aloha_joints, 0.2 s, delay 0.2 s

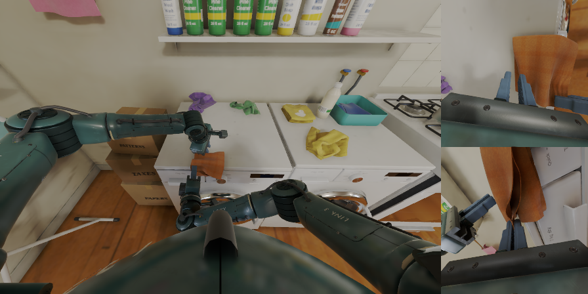R joints 50 -6 -111 76 -33 -92 -146, 471 108 867, 100 6 -6, -7 21 -97, 3. L joints 84 25 -101 90 63 -62 -33, 554 58 907, 40 -12 -91, -87 26 -42, 15. Torso joints 426. Base. Head 0 45. Camera 111 0 1357, 71 0 -71, 0 -100 0
[1.468, 0.434, -1.762, 1.578, 1.102, -1.085, -0.568, 0.14, 0.874, -0.099, -1.938, 1.329, -0.580, -1.605, -2.551, 0.02, 0.426, 0.000, 0.000, 0.000, 0.000, 0.784]

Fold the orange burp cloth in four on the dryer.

[1.434, 0.375, -1.768, 1.518, 1.074, -1.068, -0.552, 0.14, 0.875, -0.099, -1.939, 1.329, -0.580, -1.604, -2.552, 0.00, 0.426, 0.000, 0.000, 0.000, 0.000, 0.784]
